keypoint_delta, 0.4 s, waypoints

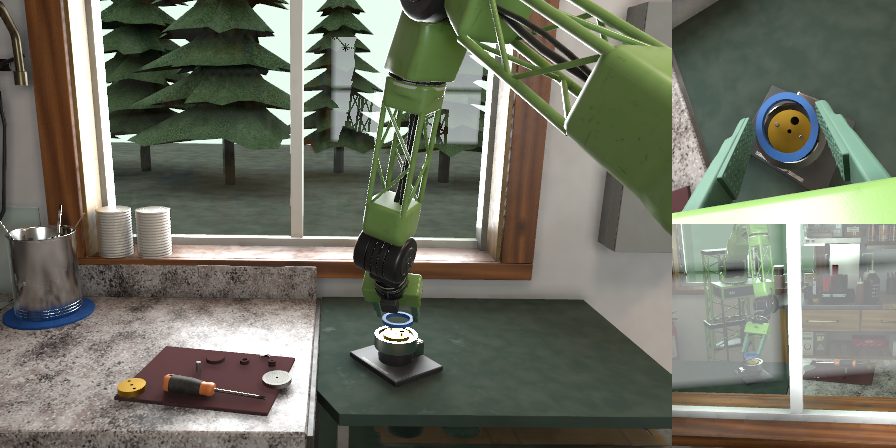R 138 465 1115, 19 75 64, 96 0 -30, 65. Base. Camera 581, 0 24 97, 100 -1 0

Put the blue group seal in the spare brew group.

R499519497504501499495501501 B500500500
